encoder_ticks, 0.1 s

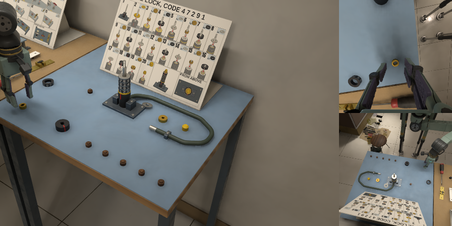R joints -83 101 73 119 72 99 62, 600 148 47, 0 0 -100, -98 18 0, 44. Torso joints 577. Base. Camera 80 -643 679, 70 37 -61, 52 -85 8
1106,3199,2881,3397,2867,3174,2751,44,577,0,0,2048

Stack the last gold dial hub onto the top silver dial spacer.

1105,3192,2891,3401,2877,3168,2752,33,577,0,0,2048
